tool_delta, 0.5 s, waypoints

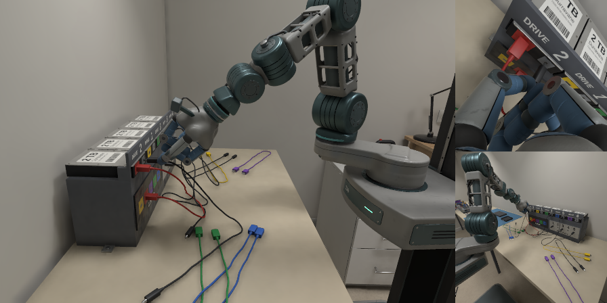R -146 243 636, -71 70 2, 3 1 100, 0, tips 0 -5 155, -23 0 95, 0 10 155, 16 0 125. Base. Camera 434, 1 33 95, 100 -3 0

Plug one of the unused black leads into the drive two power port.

R505500505500500500500t500514491i499500503m500484490r504500495 B500500500
